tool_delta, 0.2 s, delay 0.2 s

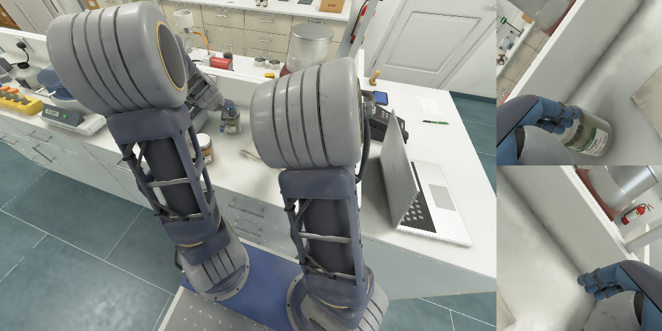R 231 468 512, 0 100 0, 31 0 95, 81, tips 13 -11 103, 18 87 105, 3 89 106, -10 90 102. L -74 478 569, 0 100 0, -39 0 -92, 81, tips 12 10 103, 18 -89 104, 3 -90 105, -10 -90 102. Camera 636, 0 80 60, 100 0 0

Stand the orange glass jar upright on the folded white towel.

R482482442500500491500t500500500i500502500m500500500r500500501 L445571499500500488500t500500500i500500500m500500500r500500500
